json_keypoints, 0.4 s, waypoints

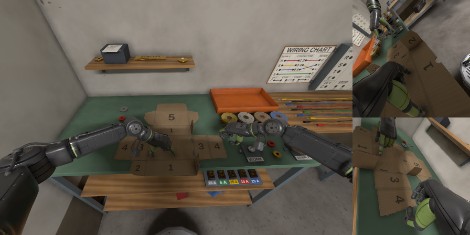R 487 -267 57, 9 12 -99, 65 74 15, 11, tips 17 29 107, 18 65 108, 6 43 74, -10 40 66, -21 39 60. L 453 40 15, 2 -1 -100, -3 100 -1, 66, tips 17 9 122, 15 -99 126, 6 -44 74, -10 -40 66, -21 -39 60. Base. Camera 102 -5 594, 72 -3 -69, -5 -100 0
{"right": {"points": [475.5, -281.1, 175.2, 476.6, -278.5, 54.3, 496.6, -255.8, 58.8], "thumb": [17.1, 28.6, 106.8], "index": [17.6, 64.8, 108.2], "middle": [6.1, 43.5, 74.5], "ring": [-10.0, 40.4, 66.2], "little": [-21.5, 39.4, 59.8]}, "left": {"points": [451.1, 40.9, 134.5, 451.8, 82.4, 14.1, 454.2, -3.1, 15.0], "thumb": [17.1, 9.2, 122.3], "index": [15.1, -99.0, 125.5], "middle": [6.1, -43.8, 74.3], "ring": [-9.9, -40.0, 66.1], "little": [-21.4, -39.2, 59.9]}, "base": [0.0, 0.0, 0.000]}

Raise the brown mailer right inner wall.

{"right": {"points": [475.5, -282.7, 115.2, 476.3, -279.5, -5.7, 496.3, -257.1, -1.2], "thumb": [17.1, 28.7, 106.7], "index": [17.6, 64.3, 107.9], "middle": [6.0, 43.6, 74.7], "ring": [-10.1, 40.7, 66.3], "little": [-21.0, 39.6, 59.5]}, "left": {"points": [450.1, 39.6, 120.6, 449.7, 78.5, 1.7, 451.7, 7.8, -0.4], "thumb": [18.1, 8.0, 122.5], "index": [16.8, -91.8, 126.7], "middle": [6.4, -43.6, 74.9], "ring": [-10.0, -40.1, 66.1], "little": [-20.8, -38.8, 60.2]}, "base": [0.0, 0.0, -0.001]}
